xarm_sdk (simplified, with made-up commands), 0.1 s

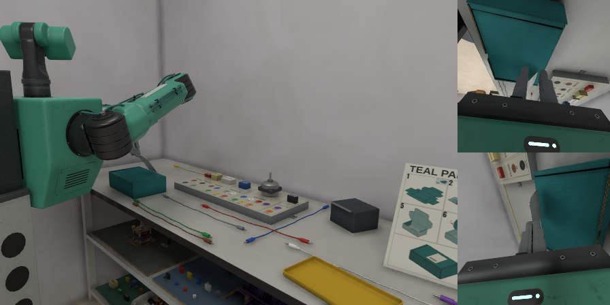R 527 25 960, 67 -30 -68, -62 27 -74, 0. L 630 118 940, -18 -43 -88, 92 -40 1, 18. Base. Camera -639 -919 1254, 90 39 -19, 40 -92 1
right.set_servo_cartesian([526.5, 25.3, 960.0, -132.6, -0.2, -113.9])
right.set_gripper_position(1)
left.set_servo_cartesian([629.7, 118.3, 939.8, 179.6, 27.9, 66.0])
left.set_gripper_position(143)
base.move(0.0, 0.0, 0.0)

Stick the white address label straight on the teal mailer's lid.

right.set_servo_cartesian([539.5, 53.1, 958.0, -132.6, 0.0, -113.6])
right.set_gripper_position(2)
left.set_servo_cartesian([629.6, 118.4, 939.8, 179.6, 27.8, 66.1])
base.move(0.0, 0.1, 0.0)
